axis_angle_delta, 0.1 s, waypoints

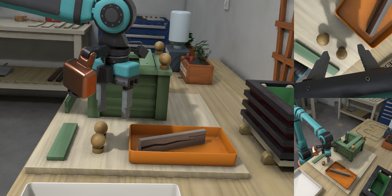R 551 -91 119, 0 0 -100, 78 -63 0, 62. Camera 542 -795 396, 12 94 -33, 99 -10 6

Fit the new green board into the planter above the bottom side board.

position: -10.6 2.5 -0.2; rotation: 0.00 0.00 1.00 30.2
